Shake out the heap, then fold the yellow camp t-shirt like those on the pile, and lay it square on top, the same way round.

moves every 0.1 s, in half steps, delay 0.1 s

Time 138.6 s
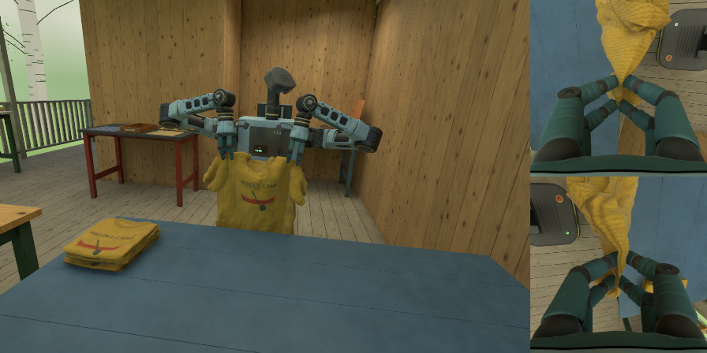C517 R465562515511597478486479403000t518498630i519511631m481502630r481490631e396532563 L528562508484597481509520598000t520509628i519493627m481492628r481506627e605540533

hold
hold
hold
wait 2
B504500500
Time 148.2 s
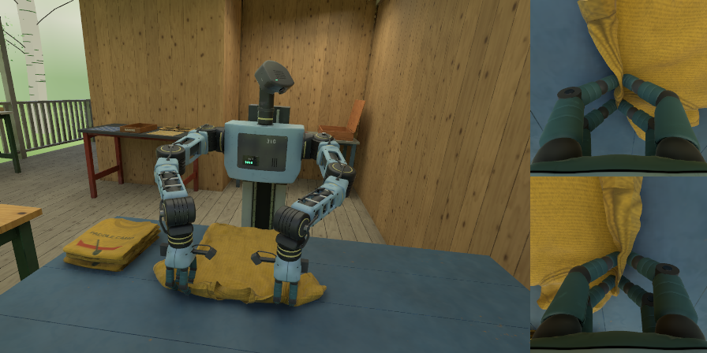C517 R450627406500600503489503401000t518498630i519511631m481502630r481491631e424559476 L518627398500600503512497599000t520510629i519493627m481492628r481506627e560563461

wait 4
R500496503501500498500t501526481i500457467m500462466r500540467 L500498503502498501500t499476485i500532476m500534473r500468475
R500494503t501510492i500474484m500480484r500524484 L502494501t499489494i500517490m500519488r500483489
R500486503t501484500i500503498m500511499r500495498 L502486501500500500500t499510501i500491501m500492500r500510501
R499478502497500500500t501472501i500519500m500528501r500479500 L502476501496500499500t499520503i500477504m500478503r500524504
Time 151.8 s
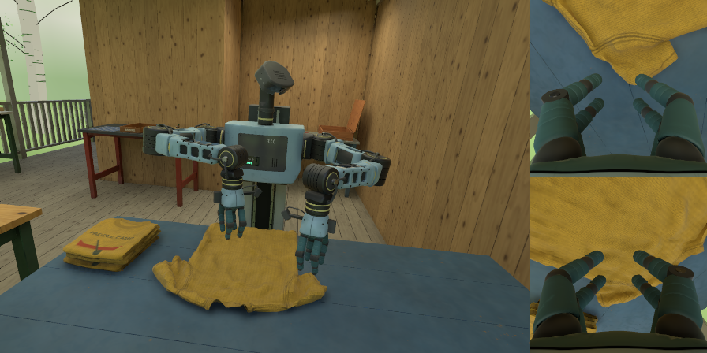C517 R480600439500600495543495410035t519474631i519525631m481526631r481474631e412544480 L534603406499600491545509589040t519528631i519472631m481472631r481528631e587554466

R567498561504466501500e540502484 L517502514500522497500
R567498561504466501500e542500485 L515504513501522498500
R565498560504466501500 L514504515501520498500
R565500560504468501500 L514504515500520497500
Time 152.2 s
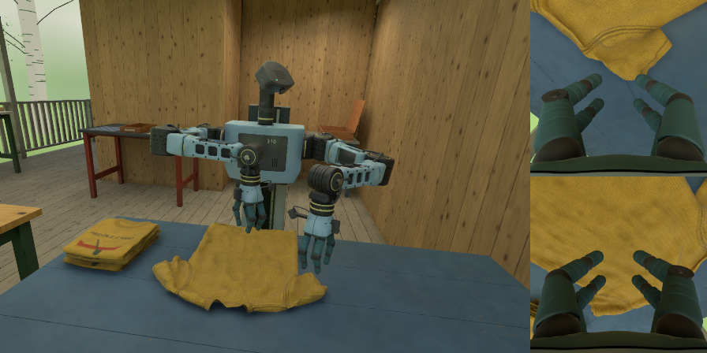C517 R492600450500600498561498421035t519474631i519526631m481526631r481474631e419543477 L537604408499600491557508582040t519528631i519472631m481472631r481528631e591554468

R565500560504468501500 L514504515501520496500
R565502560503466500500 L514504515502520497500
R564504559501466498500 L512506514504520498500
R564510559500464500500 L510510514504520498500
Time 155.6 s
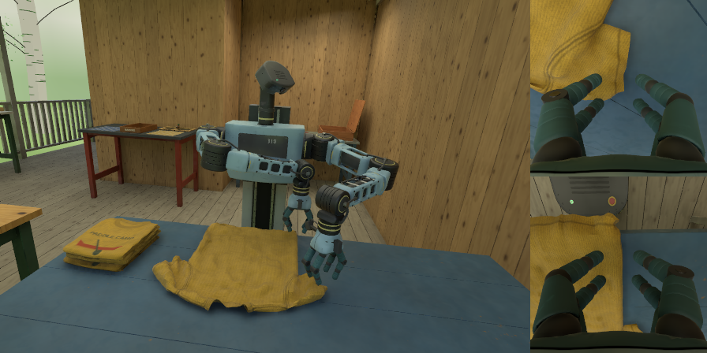C517 R535620487499600500599501488035t519474631i519526631m481526631r481474631e460553476 L545620416500600500588500548040t519528631i519472631m481472631r481528631e597559472

R495532504 L498532503
R495528504 L498530503
R495524504500498500500 L498526503
R498518503 L498518503
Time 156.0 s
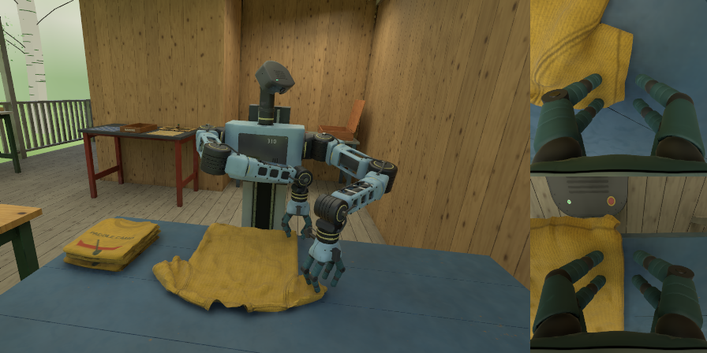C517 R534626487500600500599499488035t519474631i519526631m481526631r481474631e460556476 L545626416500600500588500548040t519528631i519472631m481472631r481528631e596561472

R499512502 L498510503
hold
hold
hold
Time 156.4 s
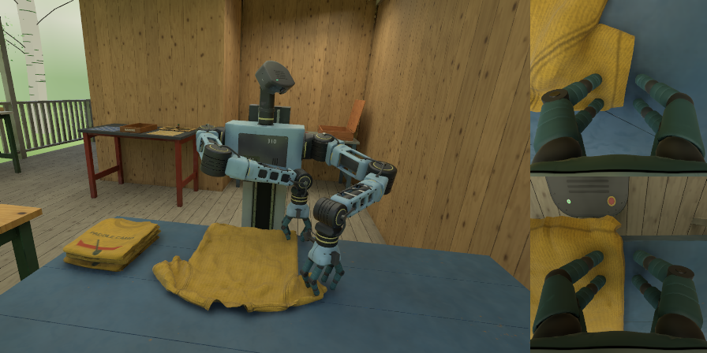C517 R534628487500600500599500489035t519474631i519526631m481526631r481474631e460557476 L545628416500600500588500548040t519528631i519472631m481472631r481528631e596563472

hold
R498500503 L499500502
R498502503 L499502502
R499504502 L499504502
R499504502 L499504502
R499504502 L499504502
hold
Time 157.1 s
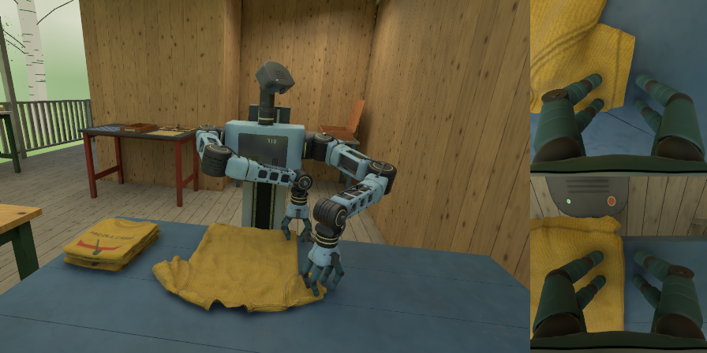C517 R534629487500600500599500489035t519474631i519526631m481526631r481474631e460557476 L545629416500600500588500548040t519528631i519472631m481472631r481528631e596563472

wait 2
Rt500499501 L500504503i500499500
Rt500504501i500495500m500495500r500504501 Lt500495500i500505500m500505500r500494500
R496502502r500504500 L497502500
Rt500505500i500495500m500495500r500505500 L496502499501502498500t500495500
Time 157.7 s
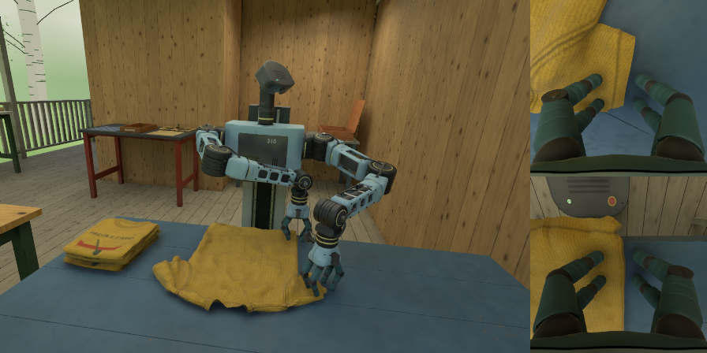C517 R534629487500600500599500489033t519475631i519524631m481524631r481475631e460557476 L545629416500600499588501548036t519526631i519473631m481473631r481526631e596563472

R494504501t500506500i500495500m500495500r500505500 L496502499t500495500i500505500m500505500r500494500
R496504502t500506500i500495500m500495500r500505500 L496502499t500495500i500505500m500505500r500494500
R494502501t500506500i500495500m500495500r500505500 L496504499t500495500i500505500
R494502501t500506500i500495500m500495500r500505500 L494504501t500495500i500505500m500504500r500494500
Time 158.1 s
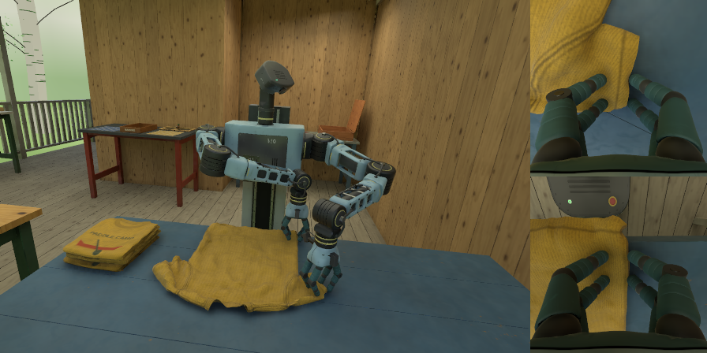C517 R533629487500600500599500489021t519481631i519518631m481519631r481480631e460557476 L544629416500600500588500547025t519520631i519478631m481478631r481519631e595563472

R494502501t500506500i500495500m500495500r500505500 L494502501t500495500i500505500m500504500r500494500
R495504504t500506500i500495500m500495500r500505500 L493504500t500495500m500504500r500494500
R495504504t500506500i500495500m500495500r500505500 L494504498t500495500i500504500m500504500r500494500
R493502503t500506500i500495500m500495500r500505500 L496502499t500495500i500504501m500504501r500494500
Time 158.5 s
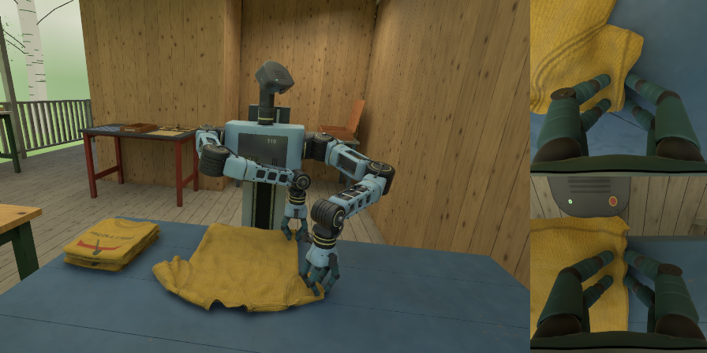C517 R532629487500600500599500489009t519488631i519513631m481513631r481486631e459557476 L543629415500600500588500547014t519514631i519483631m481483631r481513631e594563471

Rt500505500i500495500m500495500r500505500 L496502499t500495500i500504501m500504501r500494500
R494504501t500506500i500495500m500495500r500505500 L496504499t500495500i500504501r500494500
R494504501t500506500i500494500m500494500r500505500 L496504499t500495500i500505500m500505500r500494500
R493504503t500501500i500494500m500494500r500506500 L496504499t500495500i500506500m500505500r500494500
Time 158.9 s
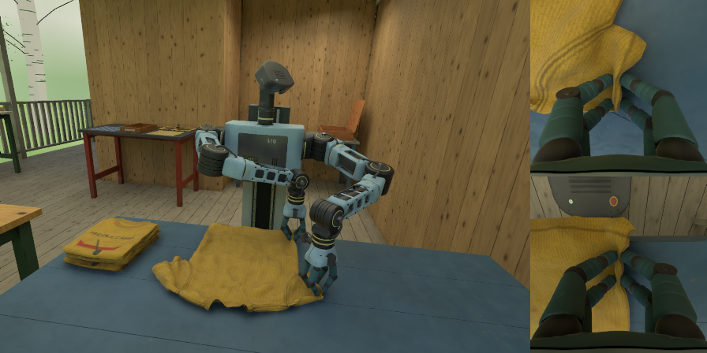C517 R531628487500600500599500489001t519492632i519510632m481509632r481490631e458557475 L542629415500600500588500547005t519508631i519487631m481487631r481507632e594563471

Rt500500499i500497499m500493499r500506500 L494504498t500494500i500506500m500505500r500494500
R494504501m500492499r500507499 L494504498t500494499i500506500m500506500
Rt500508496i500487494m500488494r500511495 Lt500498498i500501499m500506499
R496504502t500521489i500470482m500470481r500528482 Lt500498498m500507499r500496498
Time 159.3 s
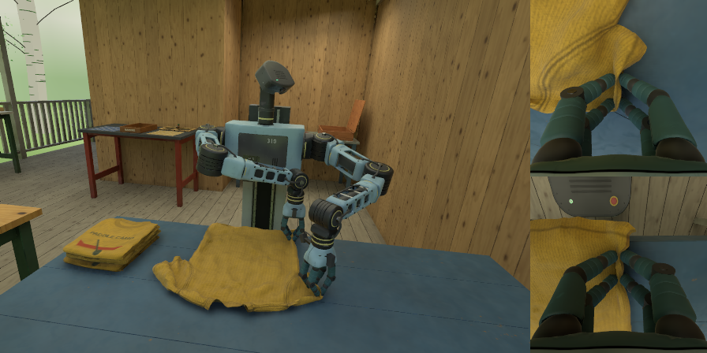C517 R531628488500600500599500489001t519492632i519509632m481509633r481492633e457557475 L541628414500600500588500547001t519507633i519490632m481489632r481506633e593563470

Rt500530480i500458466m500457464r500540466 L497504500t500484492i500520490m500519490r500477487
Rt500533477i500455460m500454458r500544461 Lt500473484i500536476m500535476r500462471
Lt500466476i500545462m500544462r500453456
Ri500455460
Li500545462
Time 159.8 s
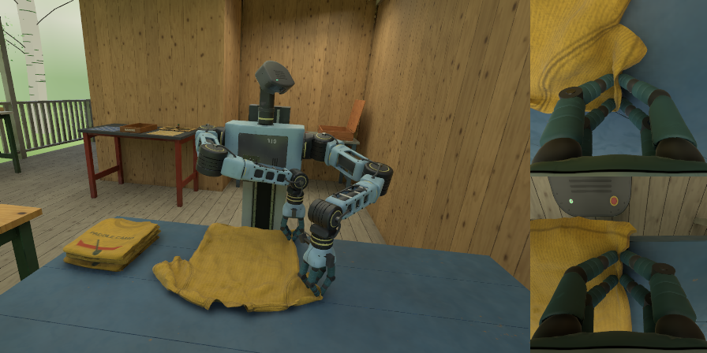C517 R531628488500600500599500489000t519493631i519508632m481508633r481492632e457557475 L541628414500600500588500547000t519505632i519490631m481490632r481505633e592563470

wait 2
R496498502500500497500 L498492503497500500500
R496492502500500493500 L498480503492500501500
R496488502500500490500 L495466504487500501500
R495484504500502490500 L489458505484504501500
R492482504499500487500 L487454505483506500500
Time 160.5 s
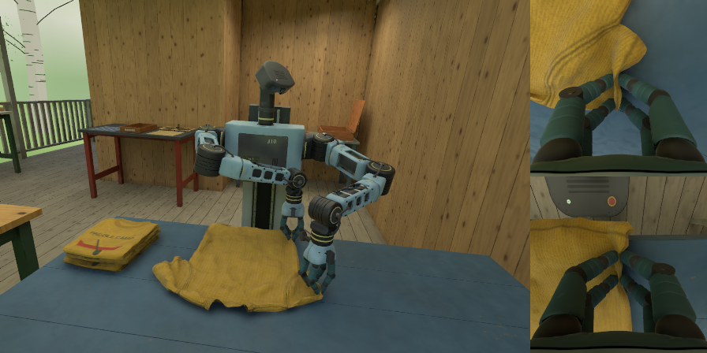C517 R530627487504600500599496489000t519493631i519508632m481508633r481492632e455556475 L541626414499600496588503547000t519505632i519490631m481490632r481505633e594562471

R491480503499500487500 L481454506482510502500
R489480502499500484500 L475454507480514501500
R486482502499500484500 L468452507481518499500
R482482505499500484500 L461452507481522496500
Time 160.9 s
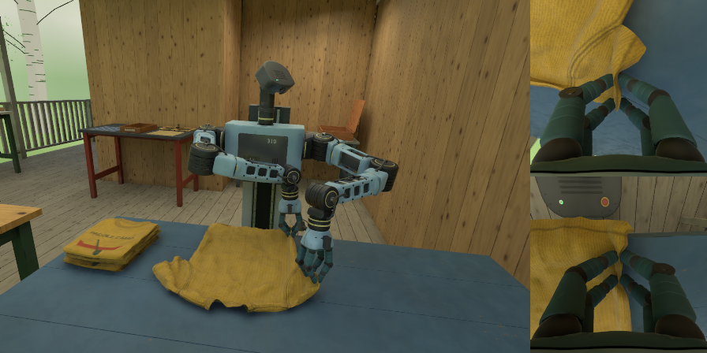C517 R529624488512599499599488489000t519493631i519508632m481508633r481492632e449556474 L538618415498599484591508541000t519505632i519490631m481490632r481505633e597560473

R479482505499500484500 L453454508481526496500
R478482504497500483500 L445456508482530495500
R475484504498500482500r500543461 L440460509483534493500
R472486505498500482500 L434466510485536490500
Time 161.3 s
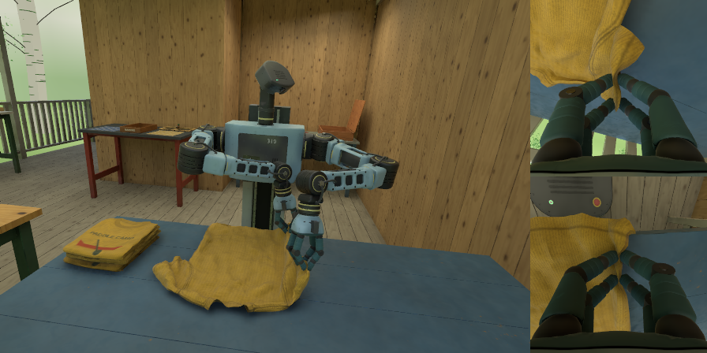C517 R526621488522598498597478489000t519493631i519508632m481508633r481492632e441555473 L530609416497596473596510526000t519505632i519490631m481490632r481505633e596557471

R471488504498500482500 L429472511486538488500e459482474
R468490504498500482500 L423478512488542486500
R469492505498500482500 L424484511490540486500
R478496504499500487500 L448490508494528491500
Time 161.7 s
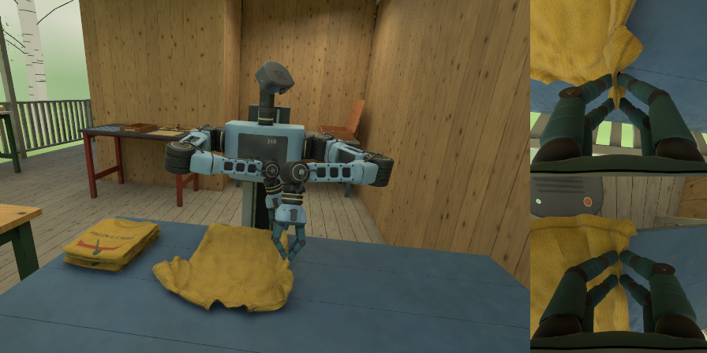C517 R522618488533594496594467489000t519493631i519508632m481508633r481492632e430556474 L518604417496594465600505502000t519505631i519490631m481490632r481505633e589555467

R489498505 L474496506496514495500
hold
L500500503
hold
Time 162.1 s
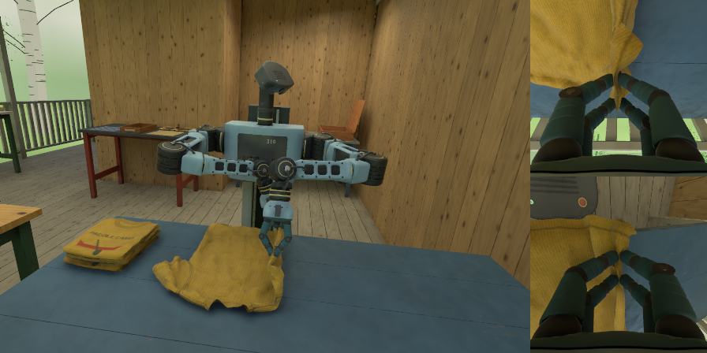C517 R519618489538592496592462489000t519493631i519508632m481508633r481492632e424557475 L511603418496593463599500489000t519505631i519490631m481490632r481505633e585554465

hold
hold
hold
hold
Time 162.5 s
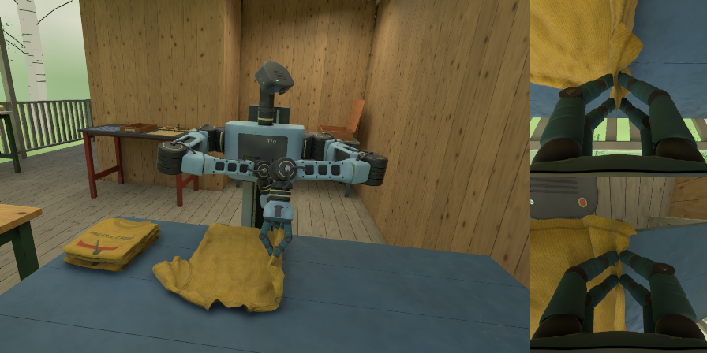C517 R519618489538592496592462489000t519493631i519508632m481508633r481492632e424557475 L511603418496593463599500489000t519505631i519490631m481490632r481505633e585554465

hold
hold
R499500502
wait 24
R489498502497500493500 L472498505499516494500
R478498504498500486500e454502514 L444500507499532487500
R469500505497500481500 L424506511501540484500
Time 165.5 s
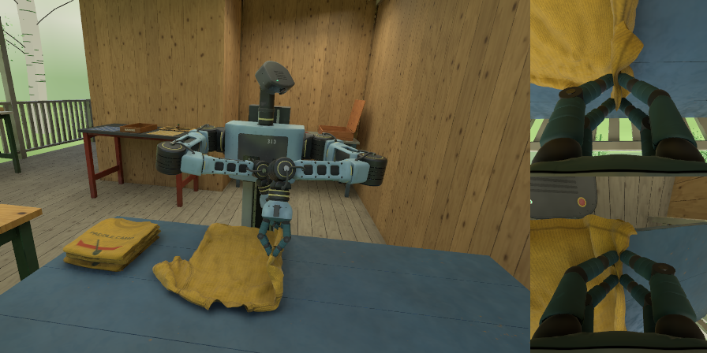C517 R518618489540592495591460489000t519493631i519508632m481508633r481492632e423557475 L509603418496593463599498484000t519505632i519490631m481490632r481505633e584554465

R467504506497500481500 L422512511501542484500
R471506504497500481500 L427522510503540485500
R475510504498500482500 L434528510505536486500
R478512504498500482500 L443534509508532489500
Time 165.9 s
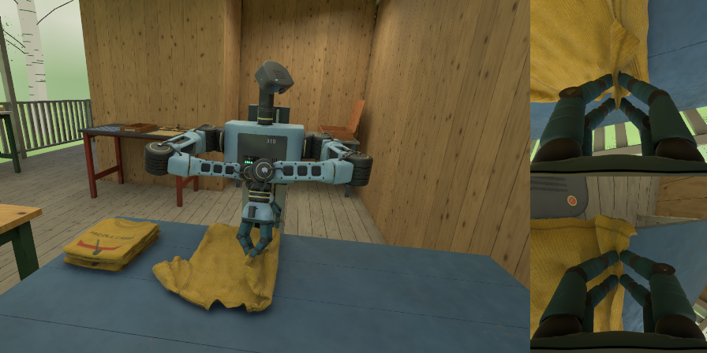C517 R513618489551586494585449490000t519493631i519509632m481508633r481492632e412559480 L495606419496594466591489460000t519505631i519490631m481490632r481505633e572554461

R479512505499500484500 L448536508510530490500
R482514505499500484500 L455540505511526491500
R485514504499500484500 L462540505512522494500
R488516504499500484500 L471542504513516495500
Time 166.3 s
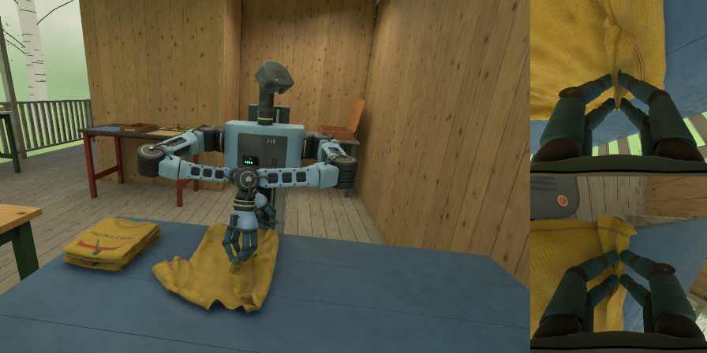C517 R509621490559580493580440491000t519493631i519509632m481508633r481492632e403562485 L486613421497596473581486443000t520505631i519490631m481490632r481505633e561556460

R492514504499500484500 L478542504512514496500
R495514504498500486500 L483540503512510496500
R495514504498500489500 L491538503511508498500
R496512502498500489500 L493532503510504500500
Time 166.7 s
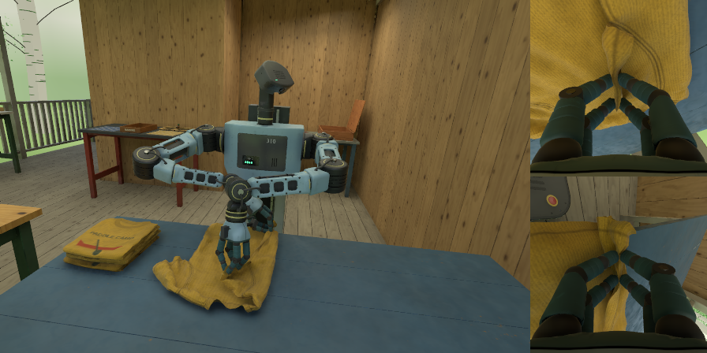C517 R508623490567574492574433491000t519493631i519509632m481508633r481492632e397566491 L482621421498598481576489436000t520505631i519490631m481490632r481505633e554560460

R498510503500500490500 L499528502510502500500
L499518502
R500504503500500497500
hold
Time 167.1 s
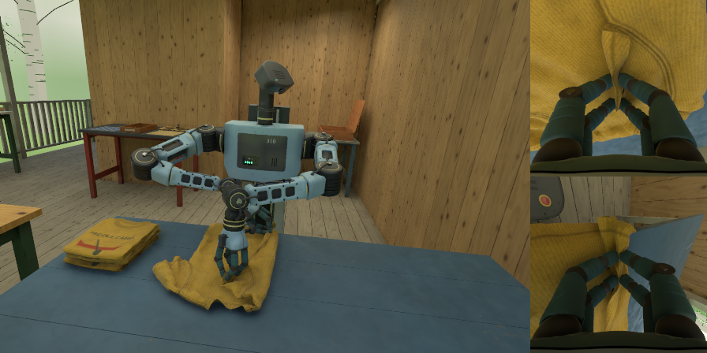C517 R507625490570571492570429492000t519493631i519509632m481508633r481492632e395569494 L481626421498599487575492434000t520505631i519490631m481490632r481505633e551563461

R502500501
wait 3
R503500502 L504500501
R506500502
hold
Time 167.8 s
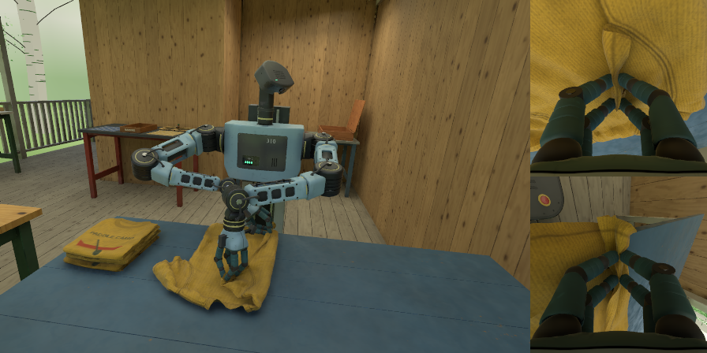C517 R507625490570571491570429492000t519493631i519509632m481508633r481492632e395569494 L481626421498599486575492434000t520505631i519490631m481490632r481505633e551563461

hold
hold
L502490501500498500500
L504482501500494500500
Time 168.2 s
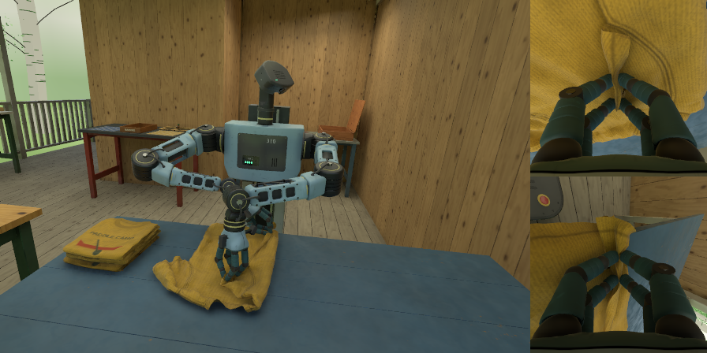C517 R508625490570571491570429492000t519493631i519509632m481508633r481492632e395569494 L481626421498599487575492434000t520505631i519490631m481490632r481505633e551563461

L508476499499490502500
L512476496500486503500e508484496
L515480496500484503500
L518488495500482503500
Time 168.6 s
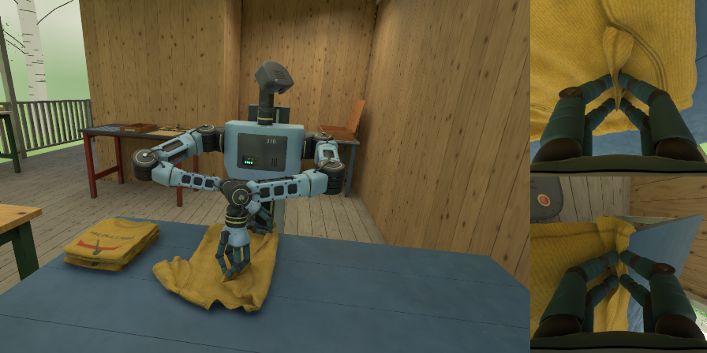C517 R508625490570571491570429492000t519493631i519509632m481508633r481492632e395569494 L482622420498599486579493440000t520505631i519490631m481490632r481505633e552561460

L521500495500482503500
L521510495500482503500
L514518498500486500500
L507518500500492500500
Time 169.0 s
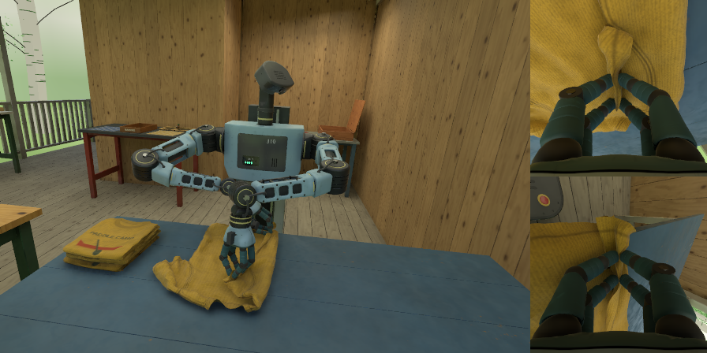C517 R508625490570571491570429492000t519493631i519509632m481508633r481492632e395569494 L486622419498599486586495449000t520505631i519490631m481490632r481505633e555561460

L502516501
L500512503
hold
hold
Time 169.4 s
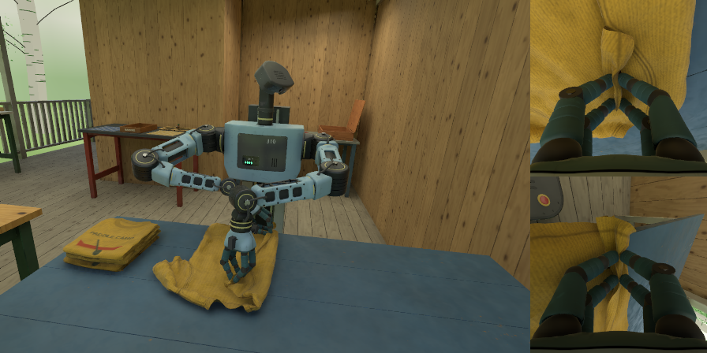C517 R508625490570571491570429492000t519493631i519509632m481508633r481492632e395569494 L486625419499599487587495451000t520505631i519490631m481490632r481505633e555562460

hold
L506488499497498500500
L509472497496494502500
L519454494492488504500
L527444492492484504500
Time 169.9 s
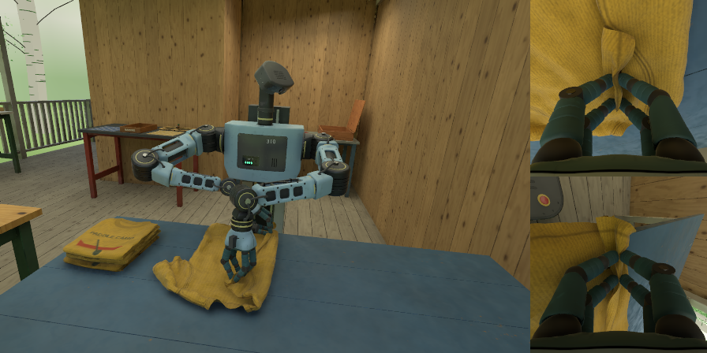C517 R508625490570571491570429492000t519493631i519509632m481508633r481492632e395569494 L487624419498599485588494452000t520505631i519490631m481490632r481505633e556561460

L536442491489482505500
L540444491489480505500
L542452493489480505500
L546460493491480506500
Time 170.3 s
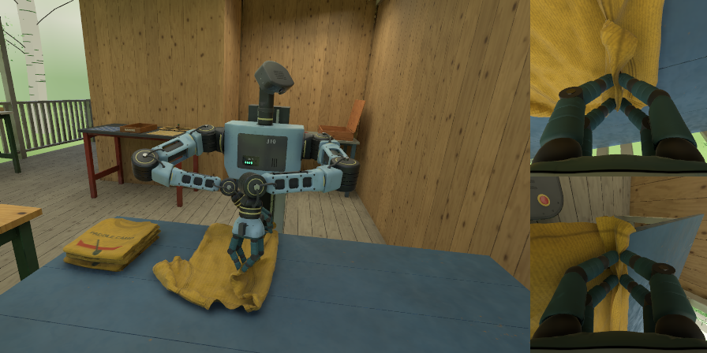C517 R508625490570571491570429492000t519493631i519509632m481508633r481492632e395569494 L492614417497598479592495462000t519505631i519490631m481490632r481505633e564558460

L549468493491478506500
L553472493491476509500e552486509
L559476492491474509500
L563478493491474509500
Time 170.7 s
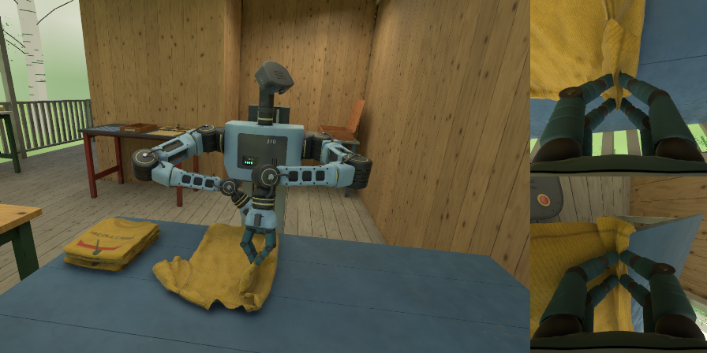C517 R508625490570571491570429492000t519493631i519509632m481508633r481492632e395569494 L501607415496596473597497476000t519505631i519490631m481490632r481505633e573555461

L562484495493476507500
L558488494494478508500
L547494496495482507500
L534496497498488503500
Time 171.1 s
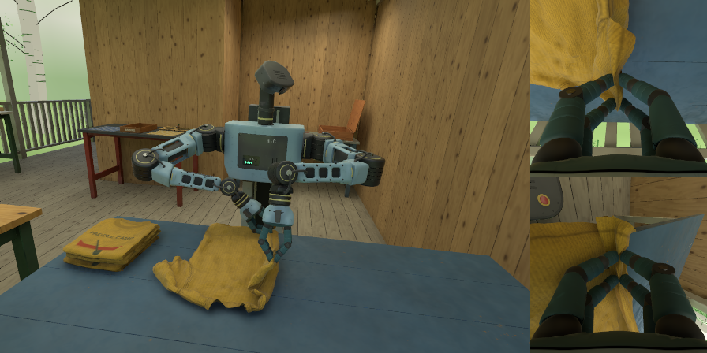C517 R508625490570571491570429492000t519493631i519509632m481508633r481492632e395569494 L512604414496594467600502491000t519505631i519490631m481490632r481505633e583554464

L518498498497494500500
L507498500
hold
hold
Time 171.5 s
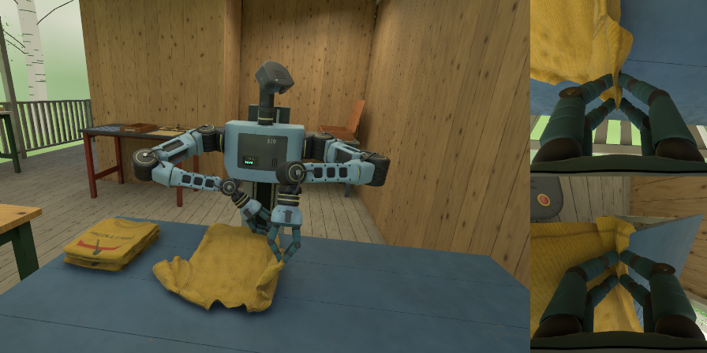C517 R508625490570571491570429492000t519493631i519509632m481508633r481492632e395569494 L516604413496594466600503496000t519505631i519490631m481490632r481505633e587554466

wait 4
L499498502
hold
hold
hold
L508502506504494501500
L516506509508490503500
L528514512512484504500
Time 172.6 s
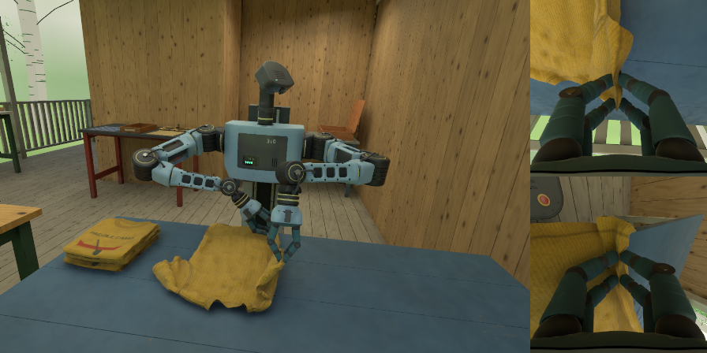C517 R508625490570571491570429492000t519493631i519509632m481508633r481492632e395569494 L516604413496594466600503497000t519505631i519490631m481490632r481505633e587554466

L536520515517480504500
L537526516520478502500
L537530514522476503500
L534534511520476502500
